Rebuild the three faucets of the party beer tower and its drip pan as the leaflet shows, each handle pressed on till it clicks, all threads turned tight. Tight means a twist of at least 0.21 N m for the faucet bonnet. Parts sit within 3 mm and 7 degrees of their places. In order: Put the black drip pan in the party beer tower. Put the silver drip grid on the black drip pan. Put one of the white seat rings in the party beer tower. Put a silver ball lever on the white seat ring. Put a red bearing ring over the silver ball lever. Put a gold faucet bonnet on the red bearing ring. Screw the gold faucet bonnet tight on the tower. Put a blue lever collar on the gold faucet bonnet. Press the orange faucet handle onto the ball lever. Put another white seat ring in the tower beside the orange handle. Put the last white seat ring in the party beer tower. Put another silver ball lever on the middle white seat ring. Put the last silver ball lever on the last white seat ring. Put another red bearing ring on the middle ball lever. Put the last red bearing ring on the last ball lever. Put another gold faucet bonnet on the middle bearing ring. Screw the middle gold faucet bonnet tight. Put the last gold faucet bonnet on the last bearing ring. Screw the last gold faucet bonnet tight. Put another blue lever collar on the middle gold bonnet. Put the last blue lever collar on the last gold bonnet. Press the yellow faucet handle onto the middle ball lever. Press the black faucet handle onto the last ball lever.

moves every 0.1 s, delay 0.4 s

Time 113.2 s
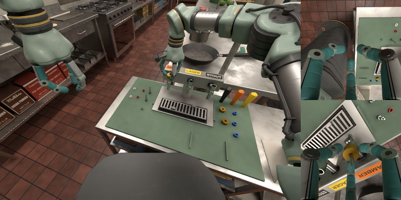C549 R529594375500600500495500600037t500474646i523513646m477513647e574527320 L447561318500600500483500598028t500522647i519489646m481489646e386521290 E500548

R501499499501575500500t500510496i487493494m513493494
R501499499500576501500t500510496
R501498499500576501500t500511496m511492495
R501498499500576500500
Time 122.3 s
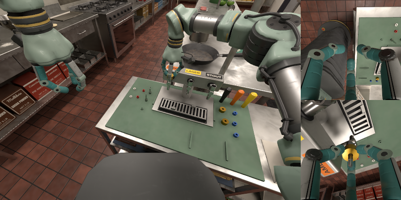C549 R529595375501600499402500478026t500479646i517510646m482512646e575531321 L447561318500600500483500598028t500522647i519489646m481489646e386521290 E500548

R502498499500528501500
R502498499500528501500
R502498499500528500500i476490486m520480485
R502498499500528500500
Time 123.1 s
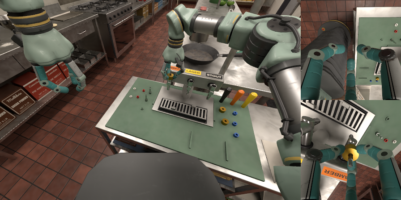C549 R529595375500600500410500543026t500478646i518510646m482512646e575532321 L447561318500600500483500598028t500522647i519489646m481489646e386521290 E500548

R502498498500522500500
R502498498500516500500i475493486m518478485
R502498498500512500500
R501499498500497500500i474495487m517476485
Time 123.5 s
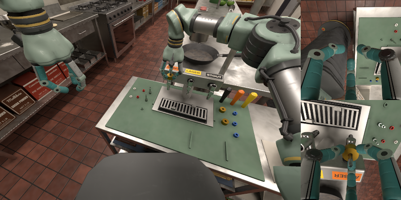C549 R529595375500600499429500570026t500478646i518509646m483512645e575533322 L447561318500600500483500598028t500522647i519489646m481489646e386521290 E500548

hold
hold
hold
Ri475495487m517476485
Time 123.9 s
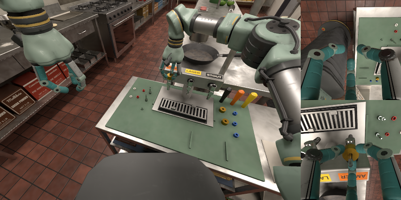C549 R529595375500600499443501582026t500478646i519508646m483513645e575533322 L447561318500600500483500598028t500522647i519489646m481489646e386521290 E500548

Rt500512495i485495493m513488492
R502498499500500500500t500502499i497499499m502497499
R502499499500499500500t500499500i501500500m499500500
R501499499500498500500t500497500i502502500m498500500
R501499498500497500500t500497500i502502500m497501500
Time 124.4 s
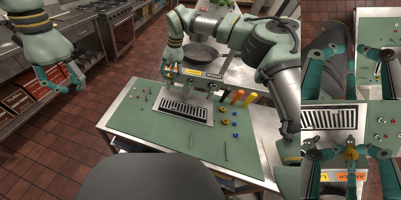C549 R529595375500600499437501578026t500478646i518509646m483512645e575533322 L447561318500600500483500598028t500522647i519489646m481489646e386521290 E500548

R501499498500497500500
R501495498
R501487498i501502500m498500500
R502474497t500499500i502502500m498499500
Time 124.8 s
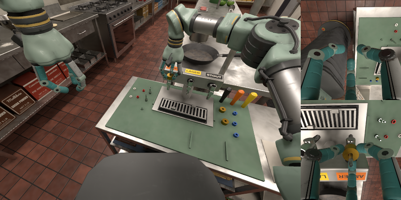C549 R529595376500600499436501577031t500476646i521509646m481514646e575533322 L447561318500600500483500598028t500522647i519489646m481489646e386521290 E500548

R506460494m497499500
R514455488t500499500i501502500
R530467476m498500501
R543485465
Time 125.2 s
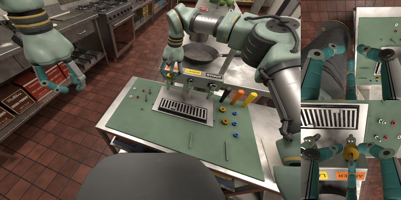C549 R529594375500600499434501575035t500474646i522511646m479515646e575533321 L447561318500600500483500598028t500522647i519489646m481489646e386521290 E500548

R552500459500501501500t500499500
R553507459
R553512460500499500500
R551516461500494500500
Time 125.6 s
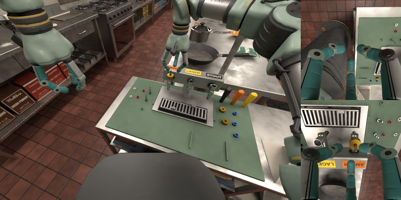C549 R533581372500600499434501575038t500473646i523514646m477514646e579524318 L447561318500600500483500598028t500522647i519489646m481489646e386521290 E500548

R550519461499487500500
R550522461499481500500
R550524463499477500500
R549527464500475500500
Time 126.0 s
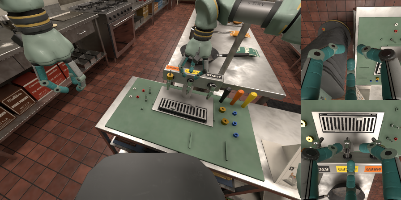C549 R550582359500600500434500575039t500473646i523514646m476514647e601525309 L447561318500600500483500598028t500522647i519489646m481489646e385521290 E500548

R548529465500474500500
R547531465500474500500
R546533467500475500500
R545535468500475500500
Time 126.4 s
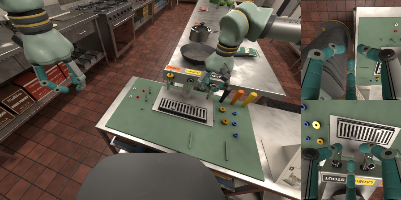C549 R568590346500600500421500562039t500472646i523514646m476514647e619529298 L447561318500600500483500598028t500522647i519489646m481489646e385521290 E500548

R544537469500475499500
R543539470500478499500
R542542471
R539543473
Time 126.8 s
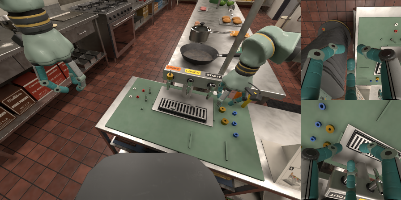C549 R584601335499600500406499535039t500472646i523514646m476514647e633536284 L447561318500600500483500598028t500522647i519489646m481489646e385521290 E500548

R534544477
R526540482e507514481
R516532489
R507521495
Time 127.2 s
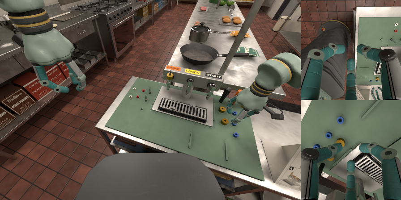C549 R599614325500600500400500510039t500472646i523514646m476514647e642545270 L447561318500600500483500598028t500522647i519489646m481489646e385521291 E500548

hold
R499503499
hold
hold
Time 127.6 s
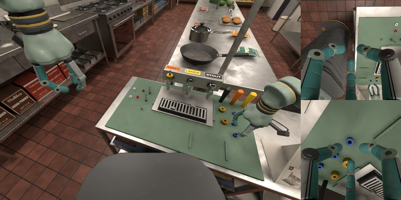C549 R609629318500600500400500509039t500472646i523514646m476514647e645551261 L447561318500600500483500598028t500522647i519489646m481489646e385521291 E500548

hold
hold
R499498500
R498498500
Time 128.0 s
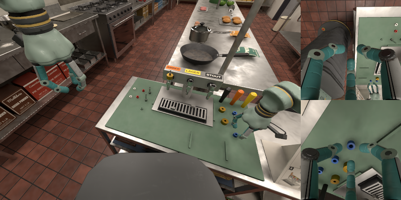C549 R610632318500600500400500509039t500472646i523514646m476514647e646551261 L447561318500600500483500598028t500522647i519489646m481489646e385521291 E500548

hold
R498499500
hold
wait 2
R500504499m501499499
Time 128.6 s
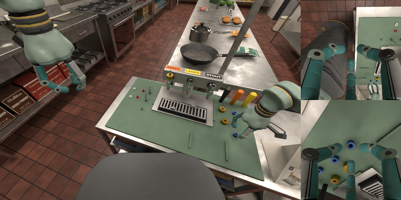C549 R609632318500600500400500509039t500472646i523514646m476514647e645551262 L447561318500600500483500598028t500522647i519489646m481489646e385521291 E500548

R500510499t500504499i494496498m507496497
R500517499t500502501i498499501m502498500
R500520499t500504499i495496498m506497498
R500518499t500510497i488493495m513493495
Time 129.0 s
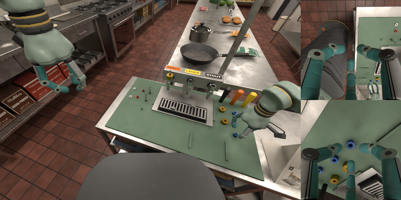C549 R609632319500600500400500509039t500472646i523514646m476514647e645551262 L447561318500600500483500598028t500522647i519489646m481489646e385521291 E500548

R499513499t500500501i501501500m499501501
R499506499t500498501
Ri508505504m491505504
hold
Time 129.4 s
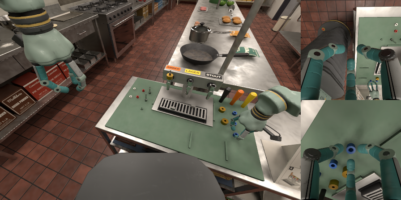C549 R610638319500600500400500509030t500476646i520511645m481511645e645553263 L447561318500600500483500598028t500522647i519489646m481489646e385521291 E500548

Rm498501500
hold
Rt500504500i496497500m504497500
R499499499500499500500t500509500i495497500m509495500
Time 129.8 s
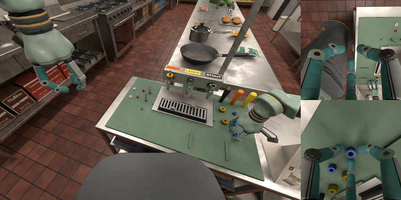C549 R609641319500600500400500509033t500476646i521512646m479512647e645554264 L447561318500600500483500598028t500522647i519489646m481489646e385521291 E500548

R500499499500498500500t500504500
R500499499500497500500t500504501i495497500m505497500
R500498499500497500500t500501500m501499499
R499498499500497500500t500504499i495497498m504498498
R499498499500497500500t500508496i491495495m509495495
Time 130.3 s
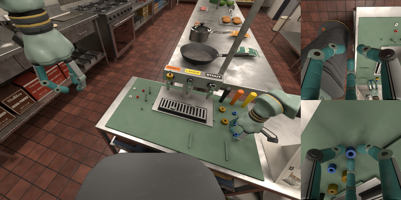C549 R609641319500600500400500509024t500481646i519511647m483510647e645554264 L447561318500600500483500598028t500522647i519489646m481489646e385521291 E500548

R499498499500497500500t500507497i492495495m508495496
R499497499i493496497m507496497
R499488499i494496497
R497477500
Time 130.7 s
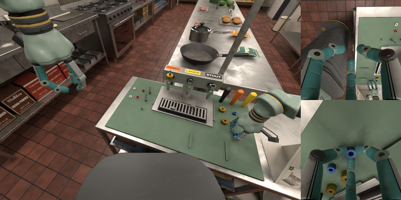C549 R610641319500600500400500505018t500483647i515509647m486508646e645554264 L447561318500600500483500598028t500522647i519489646m481489646e385521291 E500548

R488462507
R476452514e492481519
R464447522e487476531
R457448526500501500500e482472538
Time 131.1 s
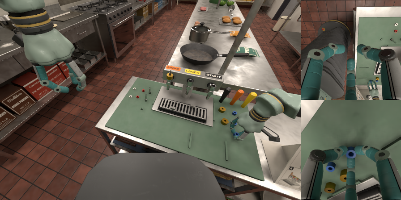C549 R609639319500600500400500503016t500484646i515509646m487508646e645554264 L447561318500600500483500598028t500522647i519489646m481489646e385521291 E500548

R454451528
R453453529
R452453529500501500500
R452454530500501500500
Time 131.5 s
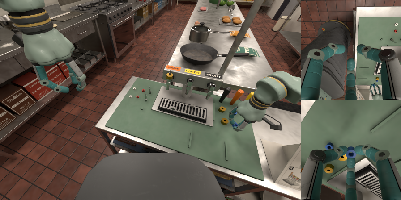C549 R601624324500600500400500503016t500484646i515508646m487508646e643548268 L447561318500600500483500598028t500522647i519489646m481489646e385521291 E500548

R451456531500502500500
R451457532
R450458533
R450459533500501500500
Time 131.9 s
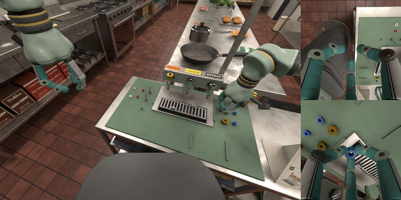C549 R586607334500600500400500504016t500484646i515508646m487508646e635539282 L447561318500600500483500598028t500522647i519489646m481489646e385521290 E500548

R449461534
R449463534
R448465536501501501500
R448467537
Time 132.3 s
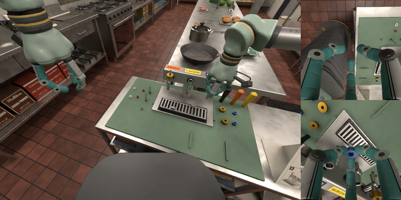C549 R569593346500600499400500506016t500484646i515508646m487508646e622530295 L447561318500600500483500598028t500522647i519489646m481489646e385521290 E500548

R448471538501501500500
R448477539501501500500
R452491537i493496497m507495496
R459505532t500507497i492495496m508494495
